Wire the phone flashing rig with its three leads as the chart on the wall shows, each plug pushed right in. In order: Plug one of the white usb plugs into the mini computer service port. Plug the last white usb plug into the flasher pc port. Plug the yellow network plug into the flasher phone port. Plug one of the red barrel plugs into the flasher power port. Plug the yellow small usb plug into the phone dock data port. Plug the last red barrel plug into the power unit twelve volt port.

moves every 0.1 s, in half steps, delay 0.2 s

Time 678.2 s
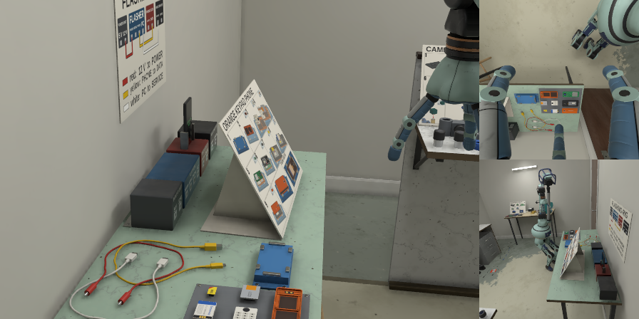C521 R579579466500600499439499421142t500418647i571541647m429541647e593522380

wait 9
R498500500500502500500t500501500i499500500m501500500
R491502505500512500500t500512500i490494500m510494500
R485506510500526500500
R476510515500538500500t500511499i491495499m509495499
R468512518500548500500t500507499i491495499m509495499
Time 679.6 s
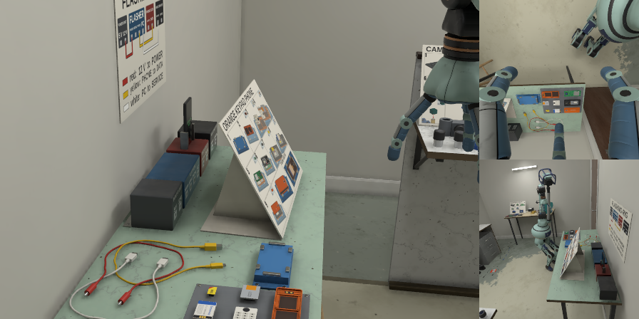C521 R578579467500600499434499425134t500425647i565537647m435537647e593522381

R463514522500558500500t500506500i490495500m510495500
R463514524502560500500t500505500i490494500m510494500
R461514524502564502500t500505500i489494500m511494500
R459514524500564502500t500507500i490494500m510494500
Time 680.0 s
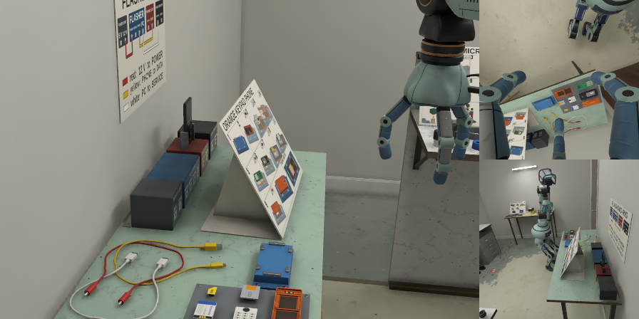C521 R571582471500600499411500455109t500435647i553531647m447531647e593522386

R463514522500558500500t500508500i490494500m510494500
R465514520502554500500t500509500i490494496m510494496
R470512517502548502500t500509500i490494493m510494493
R476508515500540502500t500509500i489494488m511494488
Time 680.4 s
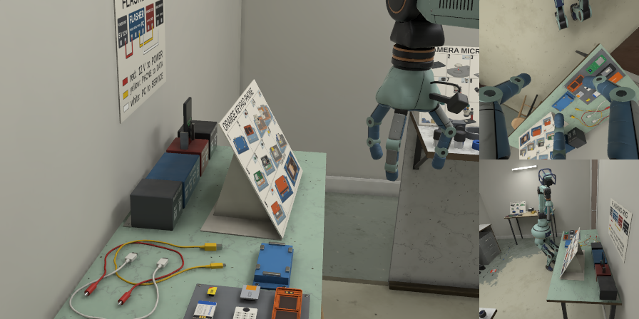C521 R563585476501600499400501500085t500444647i541524647m459524647e591523393

R481508512500532502500t500510498i489494489m511494489
R485506508502522500500t500512493i492495493m508495493
R494502503500512500500t500512490i497498497m503498497
R498500502t500512488i498499499m502499499
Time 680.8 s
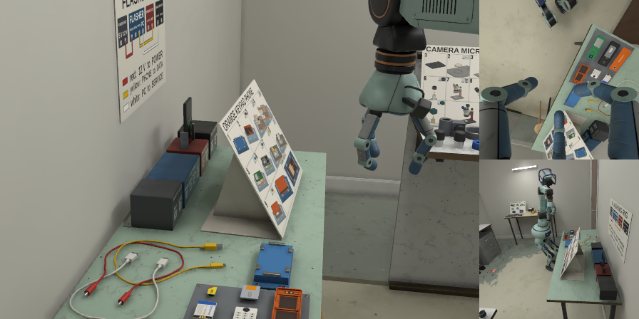C521 R557587479500600500404500528056t500456645i527516634m473516634e589525397

Rt500510495i497498499m503498499
Rt500507500i490494495m510494495
Rt500497503i499500500m501500500
Rt500498497i502501501m498501501 B500499500
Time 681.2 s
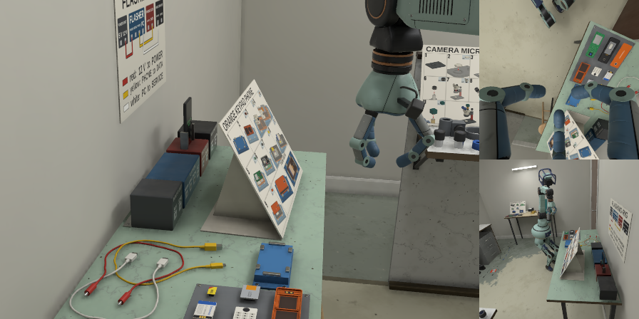C521 R557587479500600500405500531040t500470635i524514632m476514632e589525398

Rt500500496 B501497501
Rt500503497 B503495503
Rt500503499i495497498m505497498 B504493504
Rt500501500i501500500m499500500 B505490505
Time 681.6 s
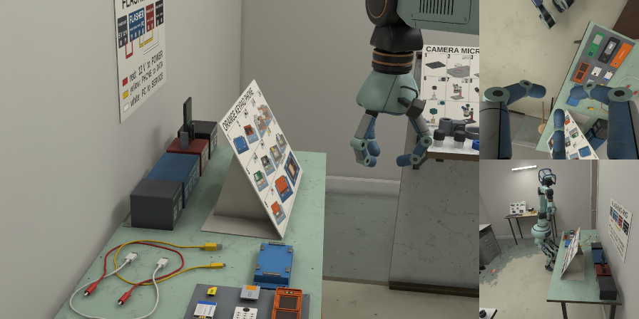C521 R557587480500600500405500531040t500470633i523514632m477514632e589525398

B506488505
B507486506
B509484508
B510482509
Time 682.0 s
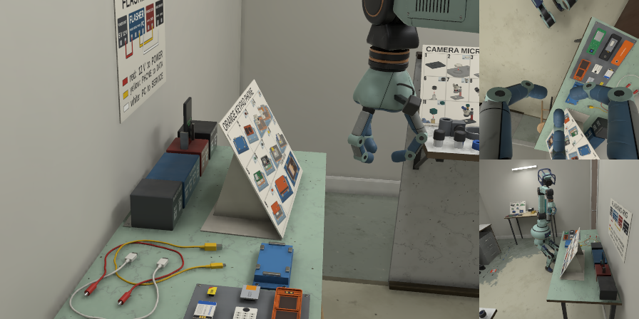C521 R556587483500600500404500530038t500472633i523513632m477513632e589525403

B510480510
B511478510
B512476511
B513475512
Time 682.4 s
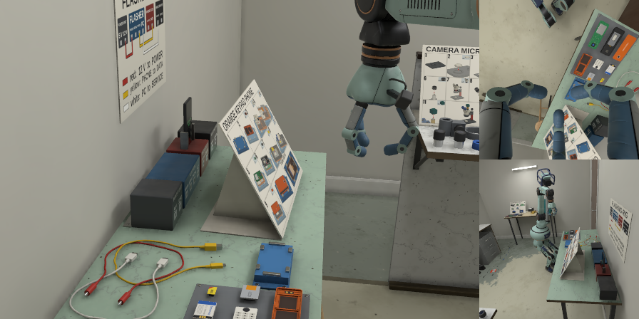C521 R555587492500600500404500527040t500472633i524514632m476514632e590525411

B514473513
B515472514
B516470515
B517468516
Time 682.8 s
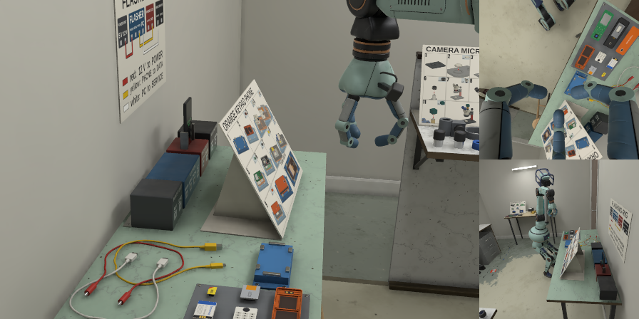C521 R553587501500600500403500524040t500472633i524514632m476514632e591525423

B518466516
B518466516
B518465517
B519465517
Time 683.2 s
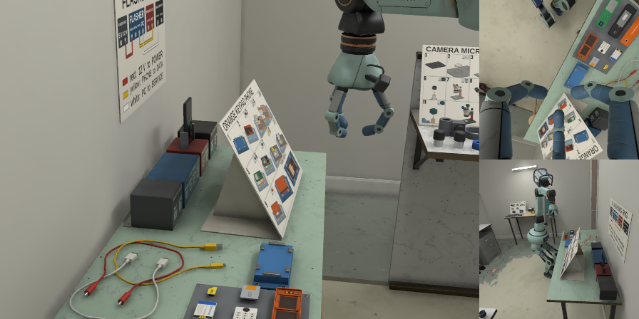C521 R550587517500600500402500518040t500472633i524514632m476514632e592525438

B520463518
B520462518
B520461519
B521460519
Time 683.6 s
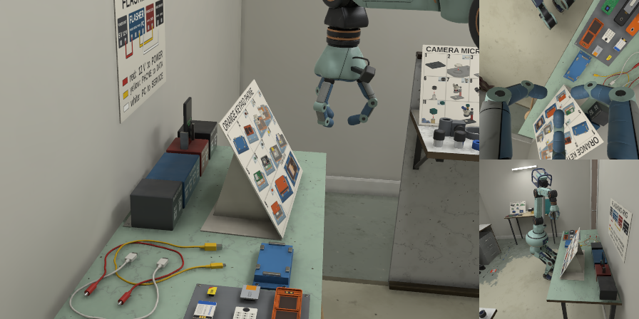C521 R546587531500600500401500513040t500472633i524514632m476514632e592525455

B521461519
B521461519
B522460520
B522459519
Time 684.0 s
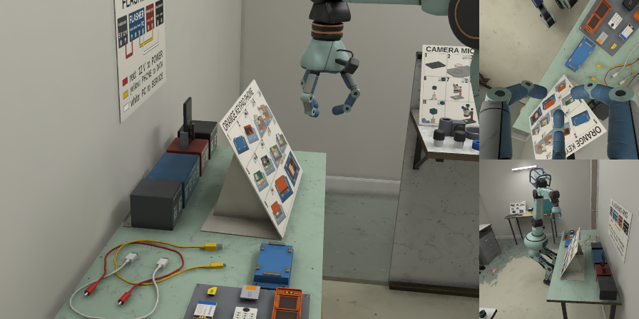C521 R540587547500600500400500507040t500472633i524514632m476514632e591525474

B521459519
B521460519
B521461519
B521462519
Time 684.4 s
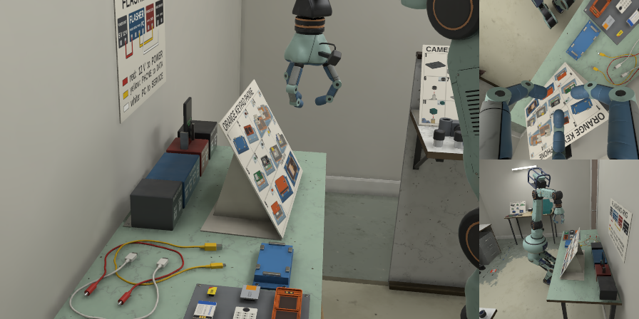C521 R534587564500600500400500501040t500472633i524514632m476514632e589525493

B520462519
B519463518
B519463517
B520463518
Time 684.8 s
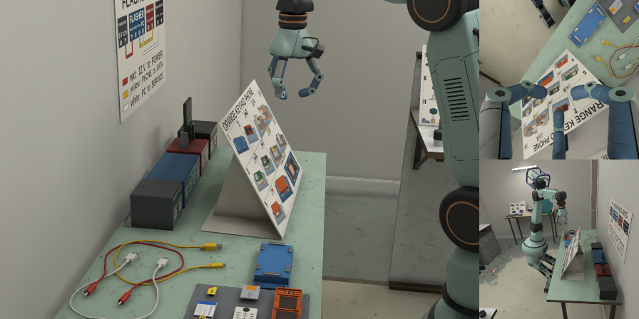C521 R527587578500600500400500496040t500472633i524514632m476514632e586525511

B519464517
B518467516
B517469515
B516469515
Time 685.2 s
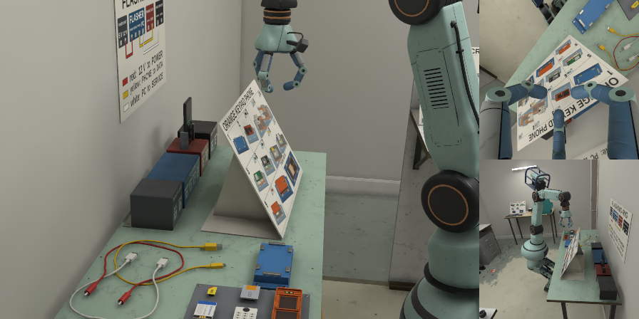C521 R519588592500600500400500490040t500472633i524514632m476514632e582525528

B515470515
B514472514
B514474513
B513475512
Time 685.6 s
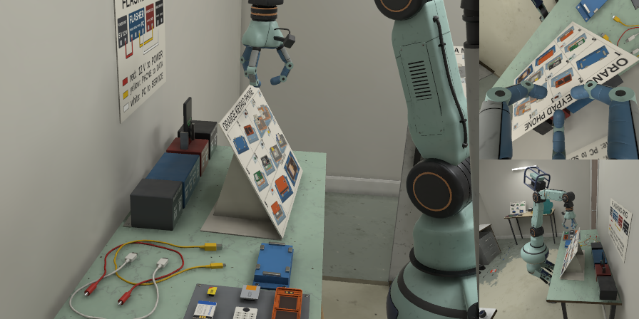C521 R513587603500600500401500486040t500472633i524514632m476514632e578525542

B512477511
B511479510
B510481509
B509483508
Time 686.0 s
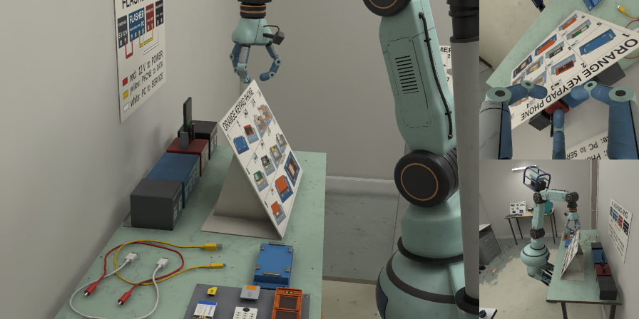C521 R507587611500600500402500482040t500472633i524514632m476514632e574525553

B508485507
B507487506
B506489505
B504491504
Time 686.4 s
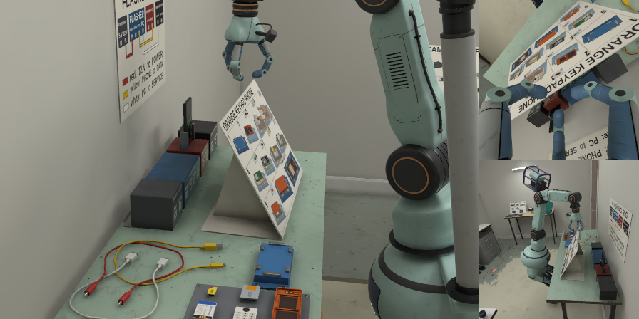C521 R503587617500600500402500480040t500472633i524514632m476514632e571525561

B503493503
B502496502
hold
hold
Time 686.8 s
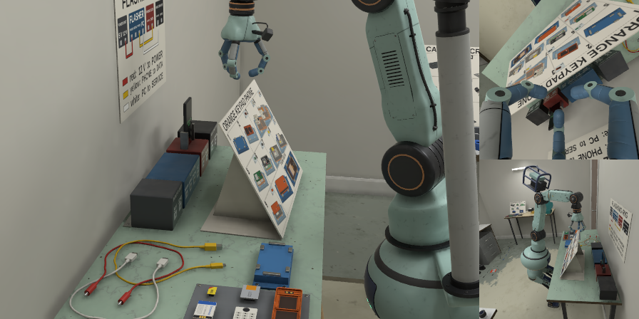C521 R501587620500600500402500479040t500472633i524514632m476514632e570525565

hold
hold
hold
hold
R486504502499508494500
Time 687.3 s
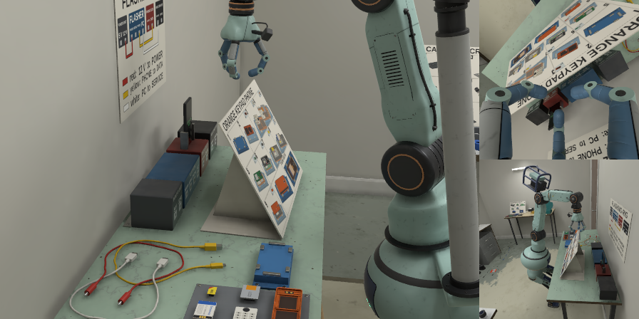C521 R501587619500600500402500479040t500472633i524514632m476514632e569525565

R469508507498516486500
R452514511498524480500
R447518510499532476500
R463516506499536470500
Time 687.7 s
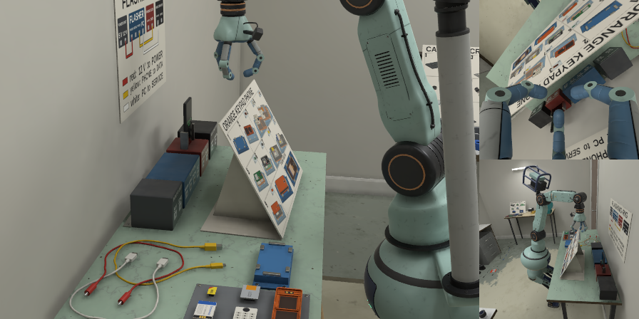C521 R497588620507600498401507487040t500472633i524514632m476514632e565527568

R488518501502538468500
R521530494503530474500
R548542489502518484500
R548546489501510492500
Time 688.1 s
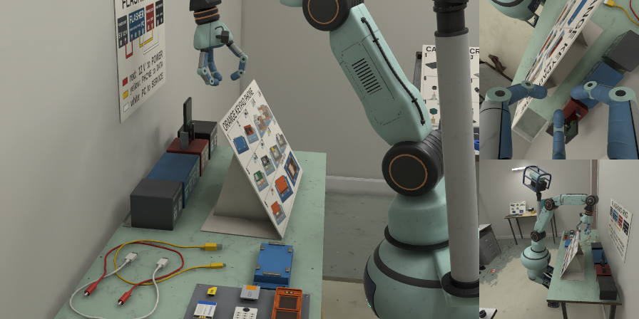C521 R492592621528596495405528513040t500472633i524514632m476514632e549536578

R533548494500504496500
R519540496
R512528497
R508514499500500500500
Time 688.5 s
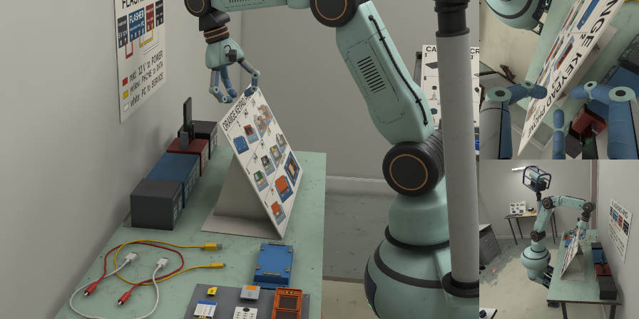C521 R501602619533594493408534519040t500472633i524514632m476514632e552534576

hold
hold
hold
Rt500505500i496498501m504498501
hold
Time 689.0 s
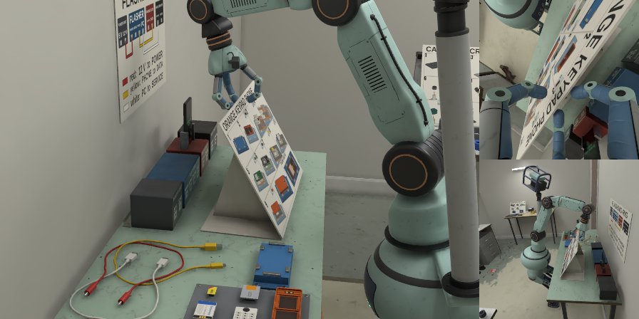C521 R502605619533594493408534519040t500472633i524514632m476514632e553533575

Rt500505500i496498500m504498500
Rt500503500i495498500m505498500
Rt500503500i495497500m505497500
Rt500503500
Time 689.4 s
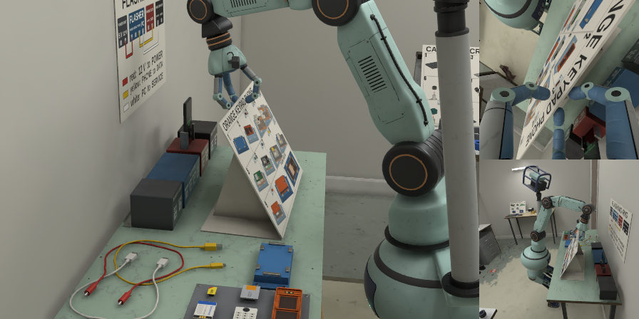C521 R502605619533594493408534519031t500477633i521512633m479512633e553533575

Rt500503500i495497500m505497500
Rt500504500i495497500m505497500
Rt500504500i495497500m505497500
Rt500504500i495497500m505497500
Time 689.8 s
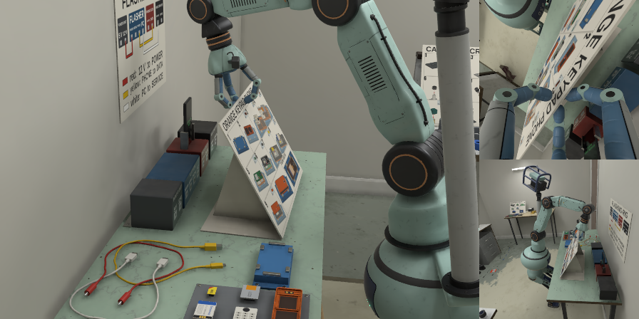C521 R502605619533594493408534519020t500480633i515509633m485509633e553533575

Rt500504499i495497499m505497499
Rt500505499i495497499m505497499
Rt500505500i495497499m505497499
Ri495498500m505497500
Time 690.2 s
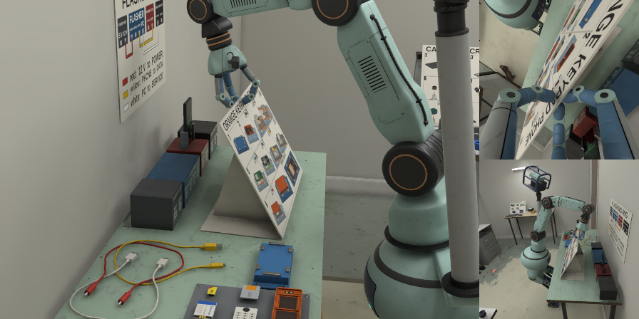C521 R502605619533594493408534519009t500485633i510505633m490506633e553533575

Rt500499500i499500499m503498499
Rt500505496i492495493m508495493
Rt500511491i485491485m515491485
Rt500516488i480488480m519488479
Ri482489481m518489481
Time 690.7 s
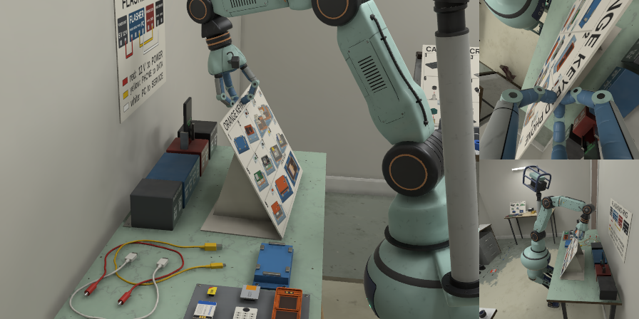C521 R502605619533594493408534519003t500488633i507505633m493504634e553533575

Rt500516489i481488481m519488481
hold
Ri481488481
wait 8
R504500498
R510500497500498500500
R519500496
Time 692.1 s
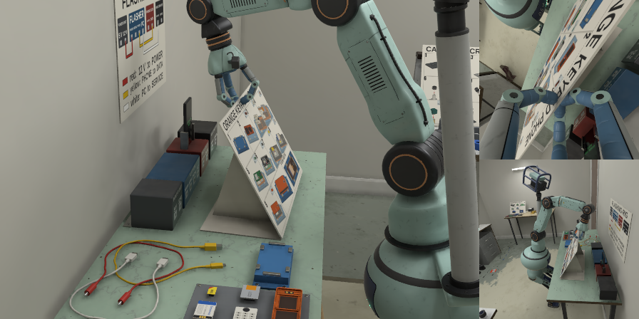C521 R502605619534594493408534519000t500489632i505504632m494504632e553534575

R525502497500496500500
R528504497
R529504495500496500500
R525502497500496500500
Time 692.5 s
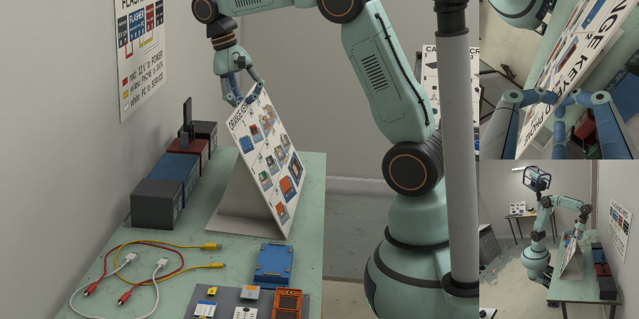C521 R506605618534594494408535517000t500489632i505504632m494504632e555532574

R518502498
R512502497500498502500
hold
hold
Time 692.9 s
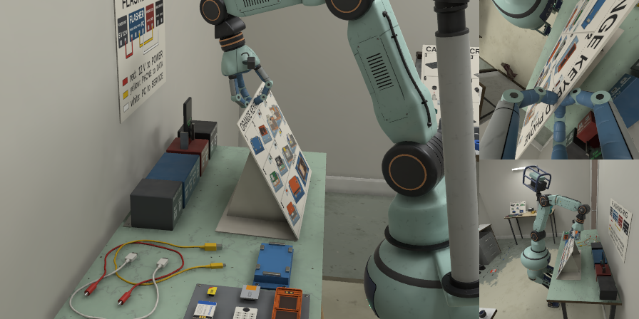C521 R510605618534594495407535515000t500489632i505504632m495504632e559530572

hold
Rt500514489m519488481
Rt500509493i488492488m512492487
Rt500497499i503500496m498500496
Rt500489500i513506500m487506500
Rt500487502i514507502m486507502
Ri513507503m487507503
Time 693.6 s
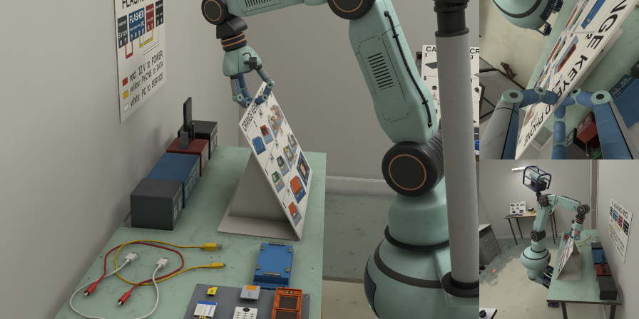C521 R511605617534594495407534514001t500489631i506504631m494504631e560529571

Rt500496501i508504502m492504502
hold
Rt500501500i501500500m499500500
Ri499499500m501499500
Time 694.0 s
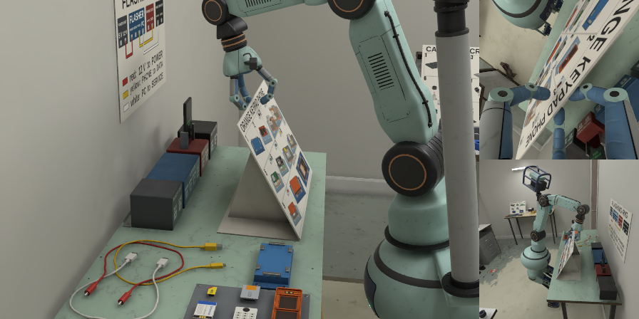C521 R511605617534594495407534514030t500476633i520512632m480512633e560529571

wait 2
R498496500
R492482499
R480464496
R462454480500498502500
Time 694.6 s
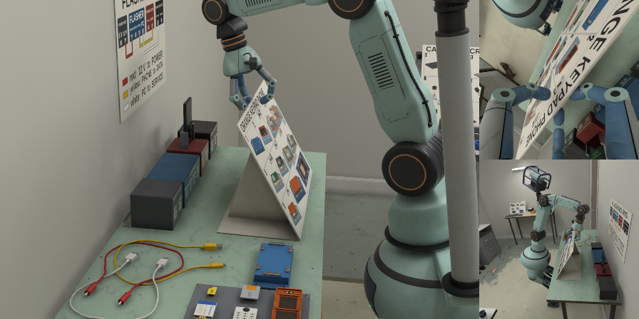C521 R511605617534594495407534514030t500477633i520511633m480511633e560529571

R444456461500498504500
R434480440499498508500
R430506422501496510500
R435528414501496510500
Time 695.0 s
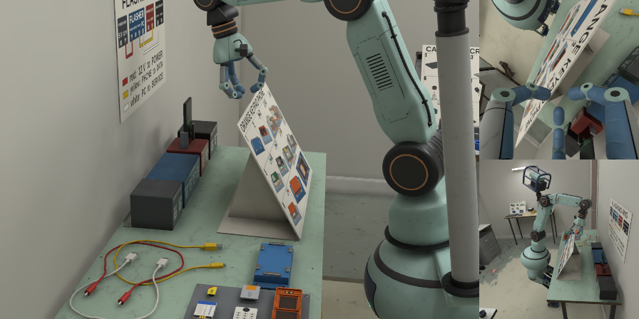C521 R503596613532595495406532514030t500477633i520511633m480511633e557530571

R442540411499496510500
R450550412499496512500
R454556410499496512500
R458558413499496512500
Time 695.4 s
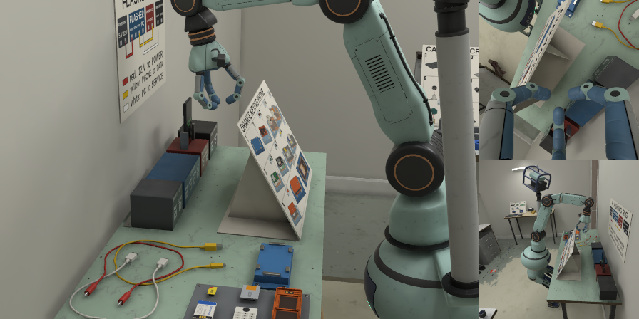C521 R489601595526597497404526511030t500477633i520511633m480511633e554531567

R458560413499496512500
R458562411499496512500
R458562411499496512500
R458560413499496512500
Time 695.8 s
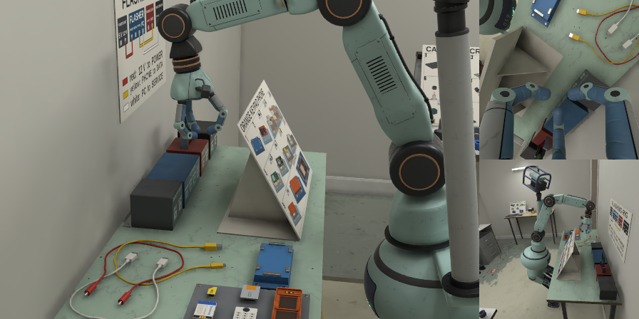C521 R480611578519598497402519508030t500477633i520511633m480511633e552532563

R458560413499494512500
R458562413499494512500
R460560413499496510500
R459558415499496510500
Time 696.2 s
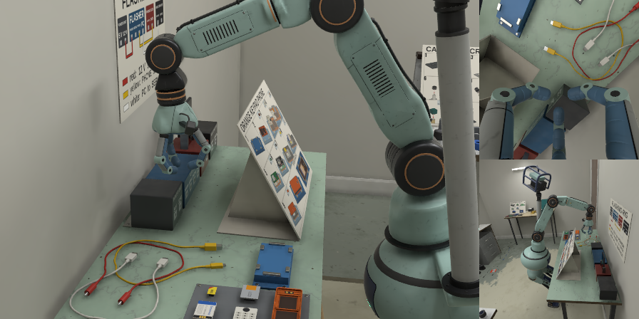C521 R470626556511599498401511504030t500477633i520511633m480511633e546535558

R461558421499496512500
R465554432499496510500
R474548445501496508500
R482540464
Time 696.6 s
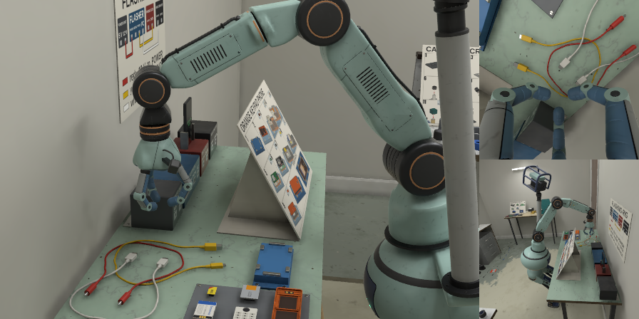C521 R461639538504600498400504501030t500477633i520511633m480511633e538541552

R488534479500500504500
R495520491
hold
hold
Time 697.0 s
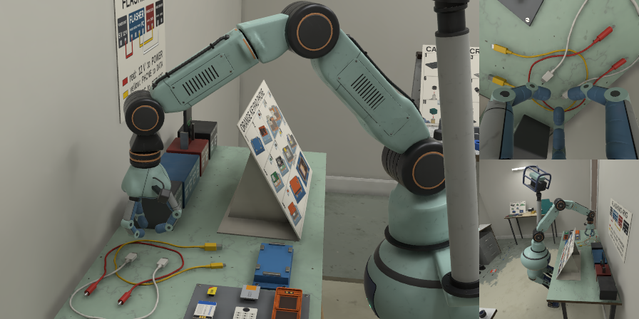C521 R457647529501600499400501499030t500477633i520511633m480511633e533546548

hold
R503518492498498500500t500504500i496498500m504498500
R510538485t500504498i494497497m506497497
R514552479500498500500t500503500i496498500m504498500
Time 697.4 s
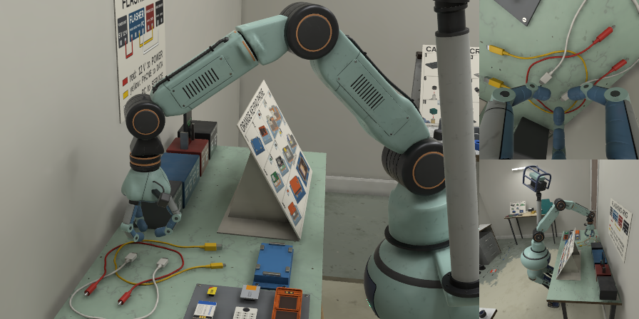C521 R457649528500600499400500500030t500477633i520511633m480511633e532546547

R514558479500498502500t500504497i493496496m508496495
R510554485t500501501i500500501m500500501
R503546492t500503498i495497497m506497497
R502536498500498500500t500499501i503502502m497502502
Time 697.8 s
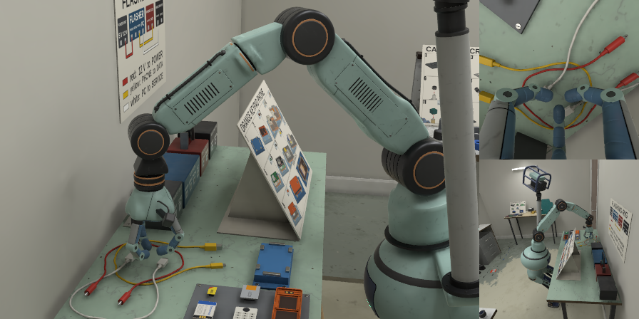C521 R459659524500600498400500498019t500482632i515508631m485508632e530548545

R500524500t500499501
R500512500m496502502
hold
hold
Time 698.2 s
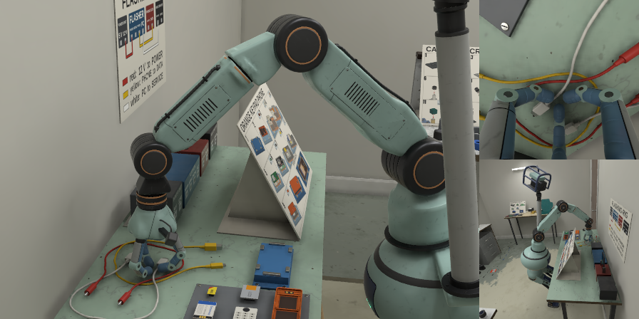C521 R460667523499600498400499497017t500483632i514508631m486508631e527552544

R500504500
R500506500t500499501
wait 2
Rt500504501i496498500m503498501
hold
Rm503498501
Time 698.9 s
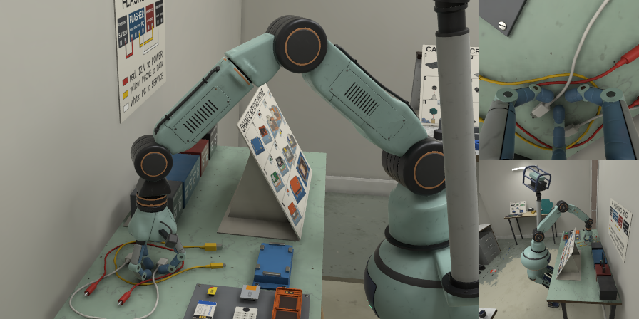C521 R460668523499600498400499497020t500482632i516509632m485509632e527552544

Rt500503501i496498501m504498501
Rt500503501i496497501m504498501
Rt500504500i496497500
Rt500504500i496497500m504498500
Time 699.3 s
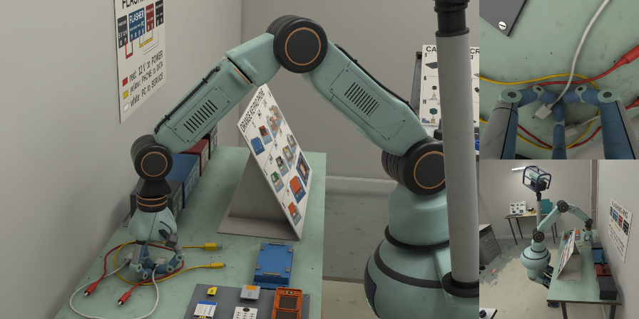C521 R460668523499600498400499497012t500486632i513508632m488507632e527552544

Rt500504500i495497500m502499500
Rt500505500m499500500
Rt500503498i496497497m504497497
Rt500509493i488493490m513492490
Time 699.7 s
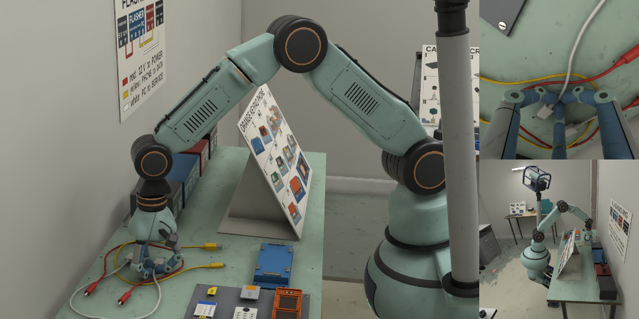C521 R460667523499600498400499497005t500490633i509506633m491506633e527552544

Rt500514488i481489482m520488482
Rt500515488i479488480m520487481
Rt500512491i484491485m516489485
Rt500512491i484491485
